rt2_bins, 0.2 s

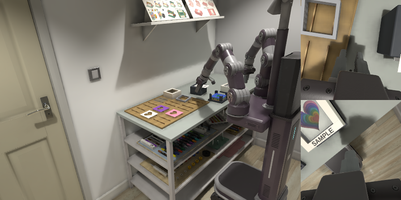R 270 -373 914, 10 -4 -99, -48 -88 -1, 0. L 511 -29 883, 41 4 -91, 9 -100 0, 21. Base. Camera -434 1260 1445, 72 -58 -37, -65 -75 -8

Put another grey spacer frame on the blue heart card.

0 128 128 128 128 128 128 255 156 148 123 127 137 129 198 128 128 128
